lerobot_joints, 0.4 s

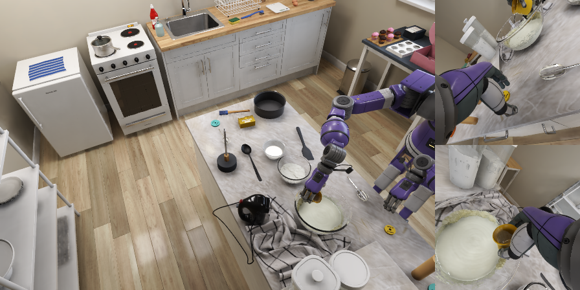R joints 105 34 -86 73 62 -58 38, 668 -162 140, 0 -1 -100, 99 12 0, 45, tips 15 16 124, 21 76 125, 4 78 125, -12 74 122. L joints 93 31 -98 136 26 -106 96, 387 56 81, 9 14 -99, -100 3 -9, 54, tips 15 -12 124, 21 -81 126, 4 -81 125, -12 -82 122. Torso joints 467. Base. Camera 1323 168 1209, -34 -58 -73, -82 57 -7
{"right_j1.pos": 104.9, "right_j2.pos": 34.5, "right_j3.pos": -86.0, "right_j4.pos": 73.4, "right_j5.pos": 62.3, "right_j6.pos": -58.4, "right_j7.pos": 38.1, "right_grip.pos": 47, "right_thumb_x.pos": 15.4, "right_thumb_y.pos": 16.4, "right_thumb_z.pos": 124.4, "right_index_x.pos": 20.8, "right_index_y.pos": 75.8, "right_index_z.pos": 125.5, "right_middle_x.pos": 3.9, "right_middle_y.pos": 77.9, "right_middle_z.pos": 125.3, "right_ring_x.pos": -12.3, "right_ring_y.pos": 73.5, "right_ring_z.pos": 121.9, "left_j1.pos": 93.2, "left_j2.pos": 31.2, "left_j3.pos": -98.5, "left_j4.pos": 135.9, "left_j5.pos": 26.1, "left_j6.pos": -105.5, "left_j7.pos": 96.4, "left_grip.pos": 56, "left_thumb_x.pos": 15.1, "left_thumb_y.pos": -12.2, "left_thumb_z.pos": 124.5, "left_index_x.pos": 20.9, "left_index_y.pos": -81.3, "left_index_z.pos": 125.6, "left_middle_x.pos": 4.1, "left_middle_y.pos": -81.4, "left_middle_z.pos": 125.3, "left_ring_x.pos": -12.4, "left_ring_y.pos": -82.2, "left_ring_z.pos": 121.6, "t1.pos": 467.3, "forward.pos": 0.0, "left.pos": 0.0, "turn_left.pos": 0.0}

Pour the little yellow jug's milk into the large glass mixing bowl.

{"right_j1.pos": 101.9, "right_j2.pos": 44.2, "right_j3.pos": -78.0, "right_j4.pos": 75.4, "right_j5.pos": 85.0, "right_j6.pos": -52.3, "right_j7.pos": 27.3, "right_grip.pos": 32, "right_thumb_x.pos": 15.6, "right_thumb_y.pos": 37.5, "right_thumb_z.pos": 120.4, "right_index_x.pos": 21.0, "right_index_y.pos": 64.4, "right_index_z.pos": 123.5, "right_middle_x.pos": 4.2, "right_middle_y.pos": 71.5, "right_middle_z.pos": 124.1, "right_ring_x.pos": -12.5, "right_ring_y.pos": 70.7, "right_ring_z.pos": 120.8, "left_j1.pos": 93.3, "left_j2.pos": 31.1, "left_j3.pos": -98.4, "left_j4.pos": 136.0, "left_j5.pos": 26.2, "left_j6.pos": -105.8, "left_j7.pos": 96.5, "left_grip.pos": 56, "left_thumb_x.pos": 15.2, "left_thumb_y.pos": -12.0, "left_thumb_z.pos": 124.5, "left_index_x.pos": 20.9, "left_index_y.pos": -80.7, "left_index_z.pos": 125.6, "left_middle_x.pos": 4.1, "left_middle_y.pos": -81.8, "left_middle_z.pos": 125.3, "left_ring_x.pos": -12.4, "left_ring_y.pos": -82.1, "left_ring_z.pos": 121.6, "t1.pos": 466.6, "forward.pos": 0.0, "left.pos": 0.0, "turn_left.pos": 0.0}
